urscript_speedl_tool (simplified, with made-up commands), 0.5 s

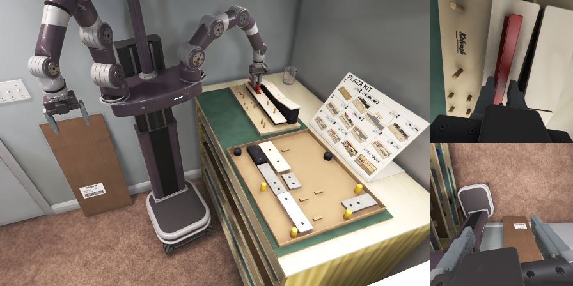R -527 567 748, 0 100 0, -88 0 -47, 94. L 242 813 1468, 0 100 0, 96 0 28, 24. Base. Camera 919, -1 66 75, 100 2 0

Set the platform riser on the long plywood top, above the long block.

right: speedl(in_tool([0.000, 0.000, 0.000, 0.00, 0.00, 0.00]), a=5)
right: rq_move(0)
left: speedl(in_tool([-0.001, -0.001, -0.019, 0.00, 0.00, 0.00]), a=5)
left: rq_move(198)
set_base([0.000, 0.000, 0.000])
